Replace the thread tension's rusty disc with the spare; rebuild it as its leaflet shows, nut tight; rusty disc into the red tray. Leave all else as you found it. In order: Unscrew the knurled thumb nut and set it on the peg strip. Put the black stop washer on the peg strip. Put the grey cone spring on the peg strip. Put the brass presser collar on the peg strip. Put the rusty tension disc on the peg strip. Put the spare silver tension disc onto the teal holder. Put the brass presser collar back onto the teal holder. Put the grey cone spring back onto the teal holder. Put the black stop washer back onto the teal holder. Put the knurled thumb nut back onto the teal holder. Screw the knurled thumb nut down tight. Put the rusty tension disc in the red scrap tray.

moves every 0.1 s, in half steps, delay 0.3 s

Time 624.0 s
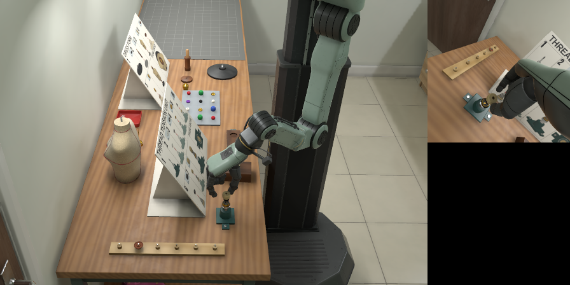C538 R511765531500600500402501478020t515527649i520581650m508553586r487548579e589752595

R528500533498470499500t501502500m500500501
R501498543498470499500t499499500r500500501
R481500543500468500500
R469502539501470498500i500492499
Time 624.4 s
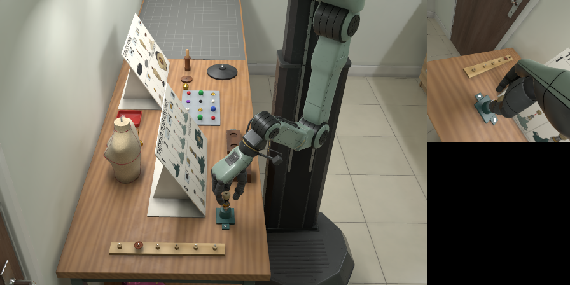C538 R517765526500600501411500454015t521533649i520581650m508553589r487548579e592752598

R461502509501470498500i500489498
R461500475500470500500i501491498
R486500458500470500500i500499500
R514500461500468500500i500502500
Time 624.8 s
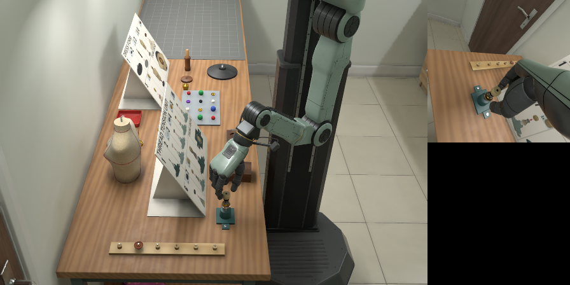C538 R514765534500600500425500434018t520532649i520586651m508552589r487548580e594752601

R533500467500468500500
R542500476498470499500i500501500
R540500506498470499500t508509499
R528502537500472500500t506509499
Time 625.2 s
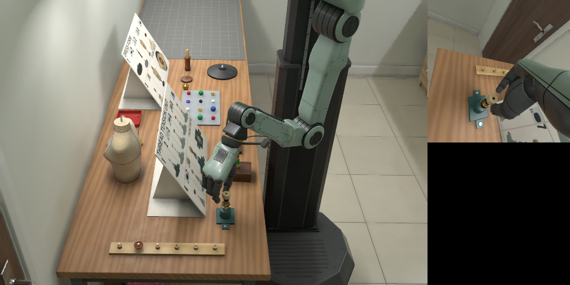C538 R511765528500600501443500418020t514527649i520579650m508552589r487548580e586751596

R501502543498480499500t501502500
R475500534498488499500t499499500
R462500525t498498500
R454502516i499494499
